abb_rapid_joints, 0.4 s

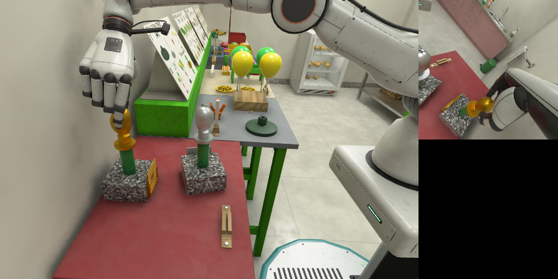R joints 18 58 37 -2 116 -157, 758 -95 237, 15 2 -99, -13 99 0, 25, tips 21 33 176, 21 99 178, 9 61 105, -14 57 94, -31 55 84. Torso joints 536. Base. Camera 553 452 506, -3 -85 -52, -100 1 4
MoveAbsJ [18.2,58.1,37.4,-2.2,115.8,-157.5], vmax, fine, tool0;
g_MoveTo 25.3;
Set_thumb [21.1,33.4,176.5];
Set_index [21.1,98.6,177.9];
Set_middle [8.9,61.4,105.3];
Set_ring [-13.9,57.1,93.7];
Set_little [-30.5,55.5,84.2];
Set_torso [535.9];
Set_base [0.0,0.0,0.0];

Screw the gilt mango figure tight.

MoveAbsJ [18.7,47.9,55.2,10.0,94.6,-140.2], vmax, fine, tool0;
g_MoveTo 19.3;
Set_thumb [21.2,37.1,175.6];
Set_index [21.4,92.9,177.4];
Set_middle [8.8,61.6,105.6];
Set_ring [-14.1,57.3,93.1];
Set_little [-30.0,55.5,84.1];
Set_base [0.1,0.0,0.0];
